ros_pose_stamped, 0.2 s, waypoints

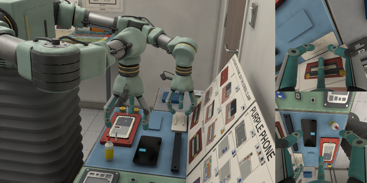R 450 -155 132, 0 0 -100, -89 46 0, 109, tips 0 -63 147, 54 31 147, -54 31 147. L 603 113 50, 0 0 -100, 0 100 0, 42, tips 0 29 146, 25 -15 146, -25 -15 146. Base. Camera 610 -965 583, -15 91 -40, 99 17 2
right_pose: {position: {x: 0.4500, y: -0.1547, z: 0.1325}, orientation: {x: 0.522, y: -0.853, z: 0.000, w: 0.002}}
right_gripper: {position: 0.1090}
right_thumb: {thumb_x: 0.0000, thumb_y: -0.0631, thumb_z: 0.1467}
right_index: {index_x: 0.0538, index_y: 0.0310, index_z: 0.1470}
right_middle: {middle_x: -0.0539, middle_y: 0.0311, middle_z: 0.1469}
left_pose: {position: {x: 0.6031, y: 0.1127, z: 0.0496}, orientation: {x: 0.002, y: -1.000, z: 0.000, w: 0.001}}
left_gripper: {position: 0.0423}
left_thumb: {thumb_x: 0.0000, thumb_y: 0.0292, thumb_z: 0.1465}
left_index: {index_x: 0.0252, index_y: -0.0145, index_z: 0.1463}
left_middle: {middle_x: -0.0254, middle_y: -0.0147, middle_z: 0.1462}
base: {forward: 0.0000, left: 0.0000, turn_left: 0.000}

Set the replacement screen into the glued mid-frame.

right_pose: {position: {x: 0.4841, y: -0.1337, z: 0.0968}, orientation: {x: 0.668, y: -0.745, z: 0.000, w: 0.002}}
right_gripper: {position: 0.1102}
right_thumb: {thumb_x: 0.0000, thumb_y: -0.0635, thumb_z: 0.1467}
right_index: {index_x: 0.0544, index_y: 0.0314, index_z: 0.1469}
right_middle: {middle_x: -0.0545, middle_y: 0.0316, middle_z: 0.1468}
left_pose: {position: {x: 0.6030, y: 0.1129, z: 0.0496}, orientation: {x: 0.002, y: -1.000, z: -0.001, w: 0.001}}
left_gripper: {position: 0.0428}
left_thumb: {thumb_x: 0.0000, thumb_y: 0.0294, thumb_z: 0.1465}
left_index: {index_x: 0.0255, index_y: -0.0148, index_z: 0.1464}
left_middle: {middle_x: -0.0257, middle_y: -0.0148, middle_z: 0.1463}
base: {forward: 0.0000, left: -0.0001, turn_left: -0.001}
